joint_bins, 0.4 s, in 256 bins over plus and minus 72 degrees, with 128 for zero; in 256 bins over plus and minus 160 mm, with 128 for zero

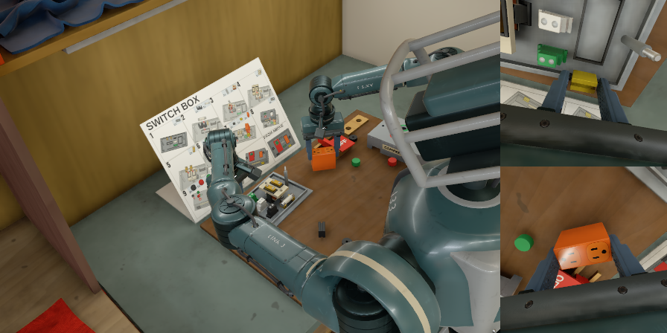R joints 93 41 -104 81 -86 79 -100, 537 -244 61, 0 0 -100, 64 77 0, 64. L joints 83 1 -90 38 85 -84 43, 605 44 39, 0 0 -100, -9 100 0, 39. Torso joints 394. Base. Camera -182 577 957, 61 -47 -64, -68 -72 -12

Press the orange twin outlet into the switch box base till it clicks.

136 125 132 129 132 138 136 126 137 143 126 157 134 122 136 90 127 128 128 128
